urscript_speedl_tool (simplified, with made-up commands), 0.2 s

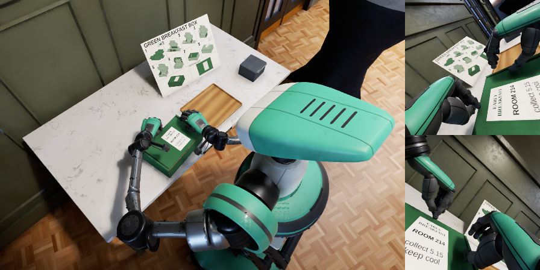R -52 978 680, -47 74 48, -51 -67 54, 29, tips 15 26 124, 20 69 126, 4 69 125, -13 70 122, -28 72 109. L -171 992 651, 8 91 41, -17 42 -89, 0, tips 12 -50 120, 23 -47 125, 3 -56 127, -13 -51 122, -27 -53 110. Base. Camera 1864, 3 85 53, 100 -3 0

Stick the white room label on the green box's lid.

right: speedl(in_tool([-0.001, -0.004, 0.006, 0.00, 0.00, 0.00]), a=5)
right: rq_move(137)
right: set_thumb([0.000, 0.000, 0.000])
right: set_index([0.000, 0.000, 0.000])
right: set_middle([0.000, 0.000, 0.000])
right: set_ring([0.000, 0.000, 0.000])
right: set_little([0.000, 0.000, 0.000])
left: speedl(in_tool([0.076, -0.003, -0.055, 0.00, 0.06, 0.10]), a=5)
left: rq_move(255)
left: set_thumb([0.000, 0.000, 0.000])
left: set_index([0.000, 0.000, 0.000])
left: set_middle([0.000, 0.000, 0.000])
left: set_ring([0.000, 0.000, 0.000])
left: set_little([0.000, 0.000, 0.000])
set_base([0.000, 0.000, 0.00])
